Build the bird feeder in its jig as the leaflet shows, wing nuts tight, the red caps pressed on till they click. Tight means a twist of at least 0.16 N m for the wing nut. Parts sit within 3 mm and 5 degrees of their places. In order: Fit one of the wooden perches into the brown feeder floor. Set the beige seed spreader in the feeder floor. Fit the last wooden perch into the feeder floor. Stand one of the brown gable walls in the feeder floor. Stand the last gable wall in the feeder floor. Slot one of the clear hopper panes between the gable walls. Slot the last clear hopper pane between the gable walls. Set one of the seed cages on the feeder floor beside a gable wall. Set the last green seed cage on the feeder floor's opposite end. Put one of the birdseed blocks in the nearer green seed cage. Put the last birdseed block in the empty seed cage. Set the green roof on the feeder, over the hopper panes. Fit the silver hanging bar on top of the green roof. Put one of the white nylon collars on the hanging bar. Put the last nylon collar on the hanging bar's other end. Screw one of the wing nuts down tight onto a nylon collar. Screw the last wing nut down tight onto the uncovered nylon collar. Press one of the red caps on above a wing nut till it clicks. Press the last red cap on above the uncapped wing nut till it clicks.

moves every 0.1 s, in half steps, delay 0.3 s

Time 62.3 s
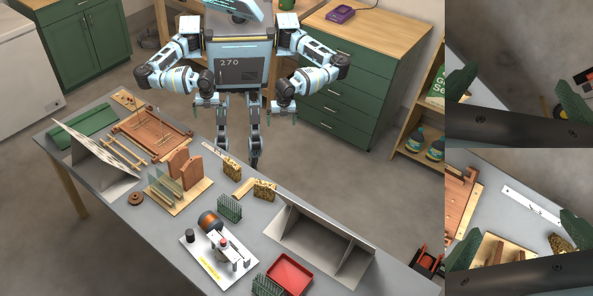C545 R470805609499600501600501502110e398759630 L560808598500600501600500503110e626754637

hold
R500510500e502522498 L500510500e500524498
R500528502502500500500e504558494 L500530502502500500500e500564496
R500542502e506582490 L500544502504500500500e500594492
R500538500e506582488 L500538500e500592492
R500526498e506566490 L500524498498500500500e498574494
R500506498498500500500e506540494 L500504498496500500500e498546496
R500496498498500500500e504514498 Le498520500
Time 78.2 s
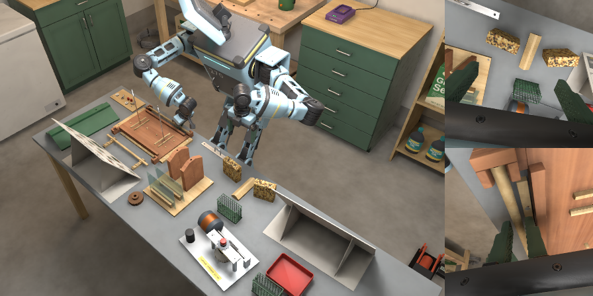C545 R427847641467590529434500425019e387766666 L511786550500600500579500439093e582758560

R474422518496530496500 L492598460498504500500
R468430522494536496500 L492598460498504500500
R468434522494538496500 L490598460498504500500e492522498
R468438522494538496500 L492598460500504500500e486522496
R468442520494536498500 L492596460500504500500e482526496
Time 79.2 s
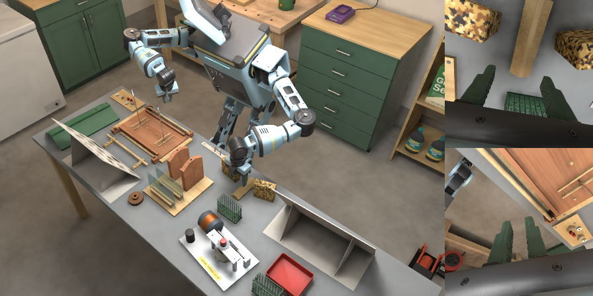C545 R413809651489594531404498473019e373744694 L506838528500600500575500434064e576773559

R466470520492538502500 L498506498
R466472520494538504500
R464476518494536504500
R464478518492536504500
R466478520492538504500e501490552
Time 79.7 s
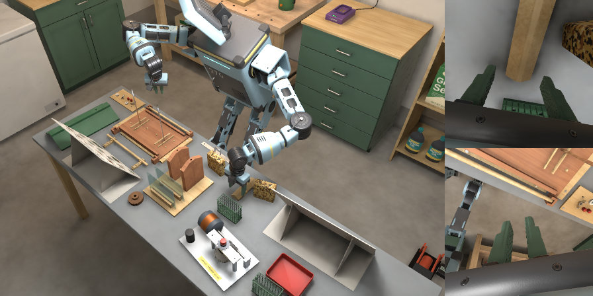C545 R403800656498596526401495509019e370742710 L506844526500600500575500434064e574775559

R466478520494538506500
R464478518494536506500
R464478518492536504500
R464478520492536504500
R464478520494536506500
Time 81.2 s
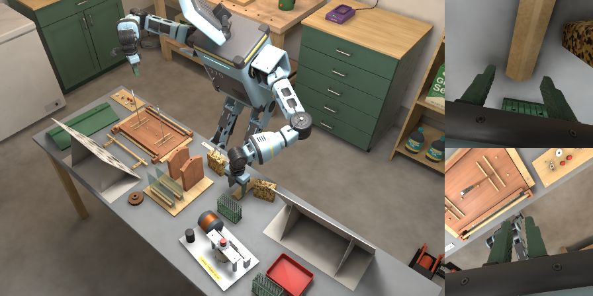C545 R374782672501600503461497592019e374744745 L506844526500600500575500434064e574775559

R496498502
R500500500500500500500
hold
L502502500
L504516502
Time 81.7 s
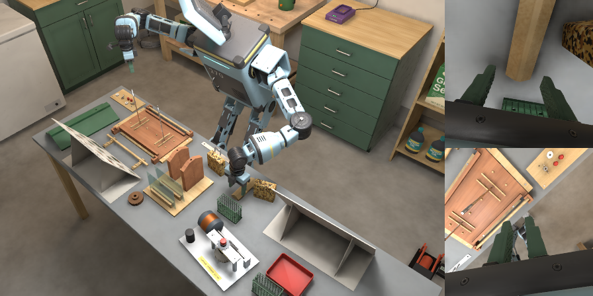C545 R370780673500600501472499596019e374744747 L506844526500600500575500434064e574775558

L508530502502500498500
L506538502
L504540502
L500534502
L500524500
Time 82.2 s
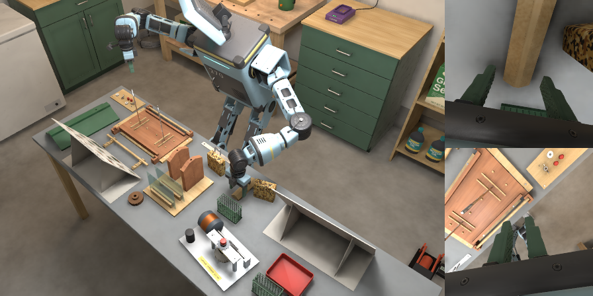C545 R370780673500600501472499596019e374744747 L507849526501600501575500434064e574777559

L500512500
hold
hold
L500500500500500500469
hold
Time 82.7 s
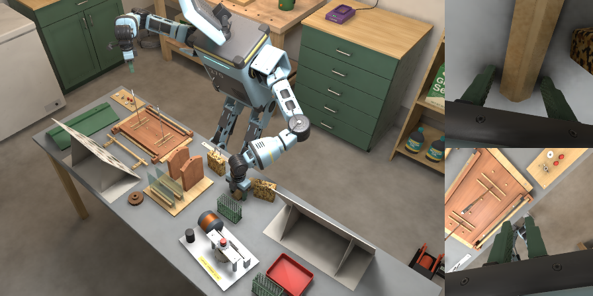C545 R370780673500600501472499596019e374744747 L507854526501600501575500434064e573779559

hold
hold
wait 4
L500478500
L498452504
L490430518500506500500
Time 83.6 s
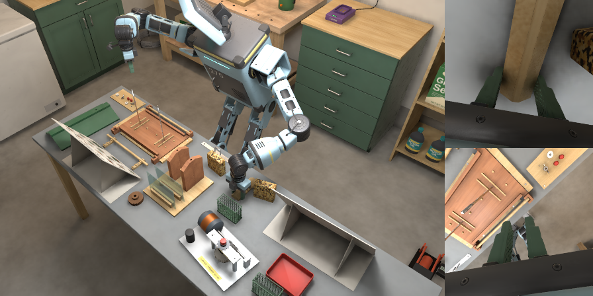C545 R370780673500600501472499596019e374744747 L507855526501600501575500434043e573779559

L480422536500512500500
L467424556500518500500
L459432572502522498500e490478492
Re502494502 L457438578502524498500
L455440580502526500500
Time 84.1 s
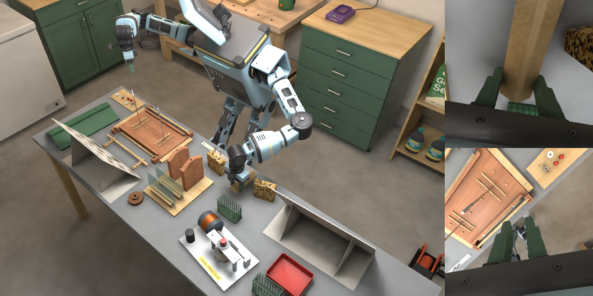C545 R370780673500600501472499596019e374744747 L503837534500600500569500428043e575774559

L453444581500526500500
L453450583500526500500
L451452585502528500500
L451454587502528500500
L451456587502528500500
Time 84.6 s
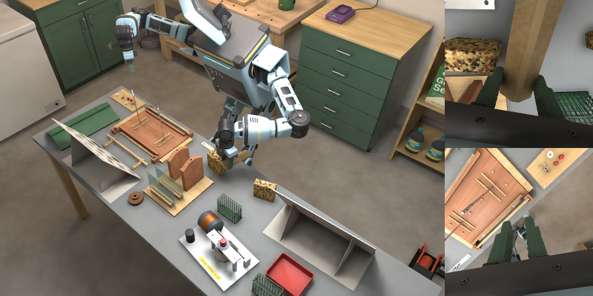C545 R371780673500600501472499596019e374743747 L491821556501600500550499413043e567770555

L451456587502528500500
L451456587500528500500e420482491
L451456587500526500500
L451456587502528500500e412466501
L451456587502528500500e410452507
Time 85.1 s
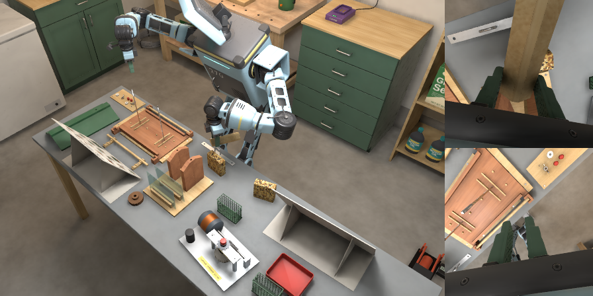C545 R370780673500600501472499596019e374744747 L479810577501600500527500404043e547768553

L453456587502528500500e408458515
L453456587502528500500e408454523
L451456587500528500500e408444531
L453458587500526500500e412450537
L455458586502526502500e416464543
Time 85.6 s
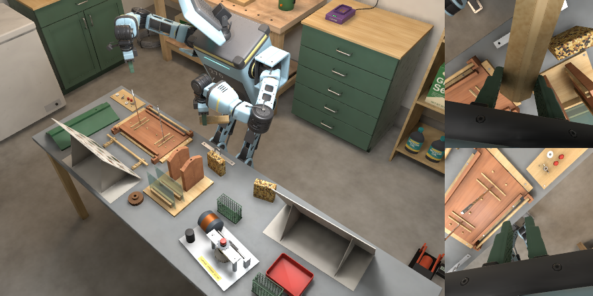C545 R370780673500600501472499596019e374744747 L466798601501600500501500400043e522756556

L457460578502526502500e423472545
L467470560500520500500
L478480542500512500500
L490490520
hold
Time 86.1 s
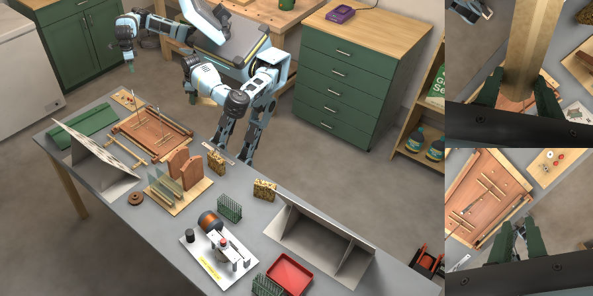C545 R370780673500600501472499596019e374744747 L453787623501600500476500403043e500746567

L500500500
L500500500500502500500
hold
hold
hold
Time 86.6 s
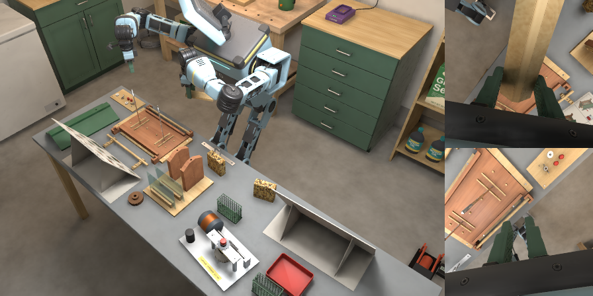C545 R371780673500600501472499596019e374744747 L451785627501600500473500404043e498746569

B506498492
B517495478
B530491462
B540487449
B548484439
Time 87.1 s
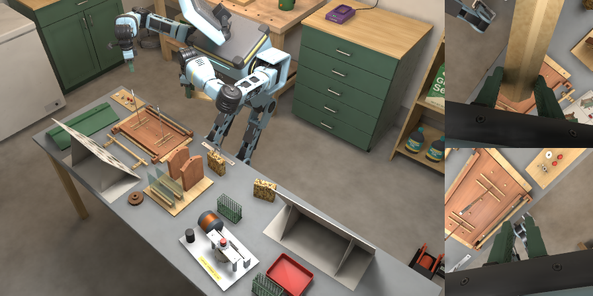C545 R368779676500600501475499597019e374744749 L448785628500600500469500405043e492746567

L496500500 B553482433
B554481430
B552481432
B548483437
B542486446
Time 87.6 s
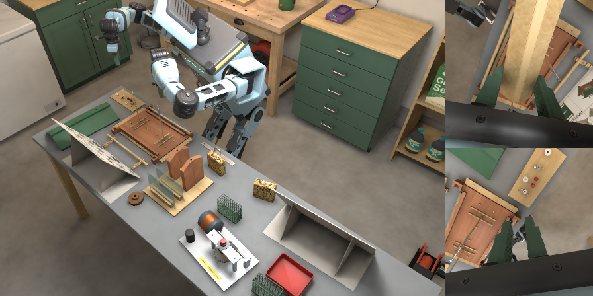C545 R344780696500600501498499600019e367744766 L410785630501600500448500414043e440746562

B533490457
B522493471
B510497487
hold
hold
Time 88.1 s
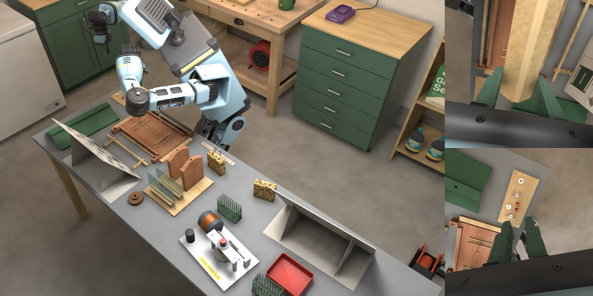C545 R328780716501600501517499599019e365744781 L381785640501600499433500426043e398746567

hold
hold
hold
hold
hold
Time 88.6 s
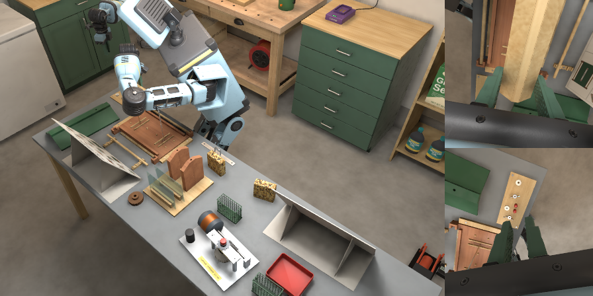C545 R329780717501600501517499599019e365744781 L381785640501600500433500426043e398746567

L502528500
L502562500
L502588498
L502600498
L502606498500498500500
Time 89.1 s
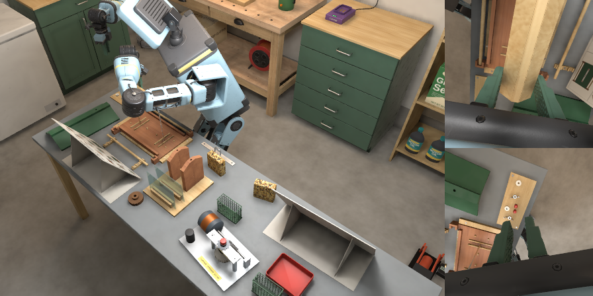C545 R329780717501600501517499599019e365744781 L381792640501600499433500426043e397749566

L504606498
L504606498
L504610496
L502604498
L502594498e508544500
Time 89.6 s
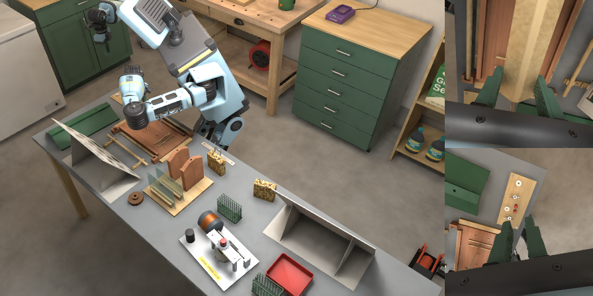C545 R329780717501600501517499599019e365744781 L382820639501600500434500425043e398767564

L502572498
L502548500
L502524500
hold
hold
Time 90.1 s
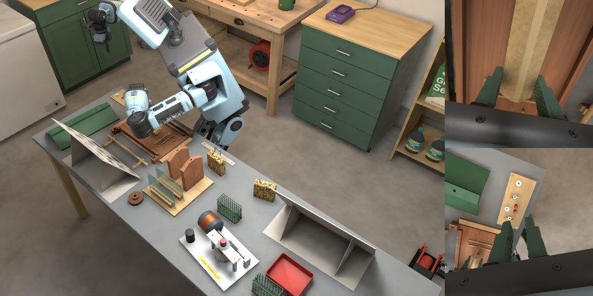C545 R329780717501600501517499599019e365744781 L383843639501600500434500425043e399778565

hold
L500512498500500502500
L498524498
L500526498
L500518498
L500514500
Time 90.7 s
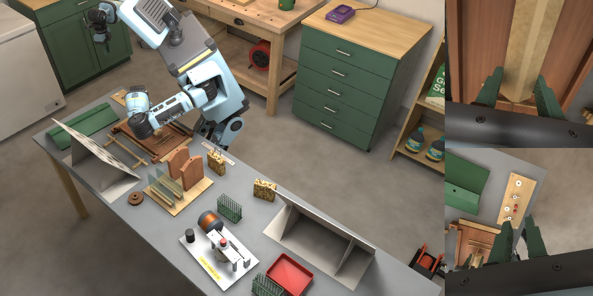C545 R329780717501600501517499599019e365744781 L383846638500600500434500425043e400780565

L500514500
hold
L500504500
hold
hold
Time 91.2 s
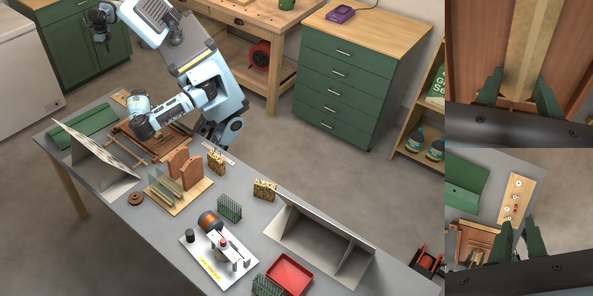C545 R329780717501600501517499599019e365744781 L383851638500600499434500425043e400782566

L500502500500500502513
hold
hold
hold
hold
hold
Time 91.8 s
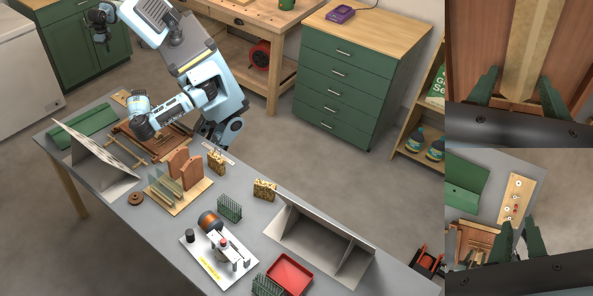C545 R329780717501600501517499599019e365744781 L383851638500600499434499425056e400782566

L500472500
L500442500
L500418500
L500404500
L500396500
L500392500
L500394500
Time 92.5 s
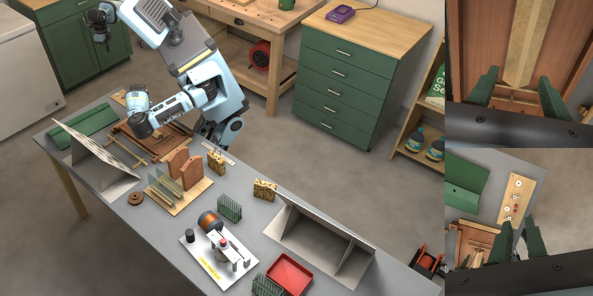C545 R329780717501600501517499599019e365744781 L383837638499600499434499425056e399773564

L498402498500498498500
L494428490500486498500
L490456482500472500469
L486482476500464500500
L484498474500462500500
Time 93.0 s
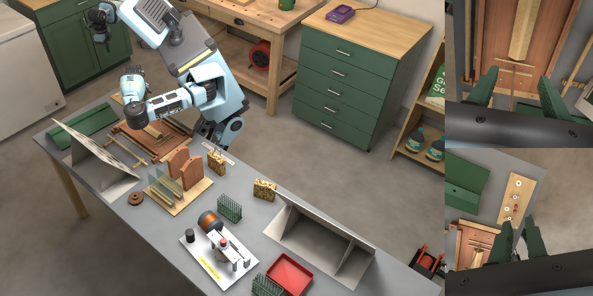C545 R329780717501600501517499599019e365744781 L382809638500600499435499424056e398759563

L484506474500462500500
L486508476500462500500
L484508478500462500500
L484508478500462500500
L484510478500462500500e508496490
